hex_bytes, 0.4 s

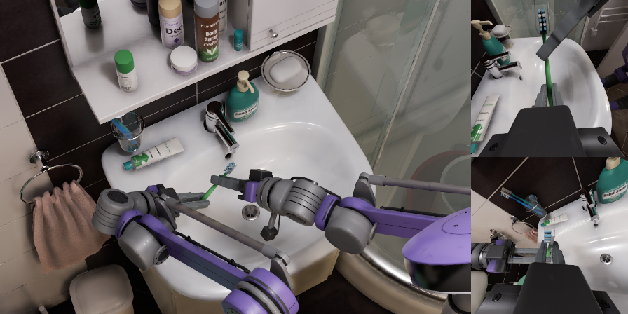R -5 1486 733, -67 57 47, 73 60 32, 10. L -45 1542 711, 70 60 38, 48 0 -88, 9. Camera 2480, 2 88 47, 100 -2 0

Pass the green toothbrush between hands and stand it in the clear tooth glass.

800800800800800800FEC800800800800800800934
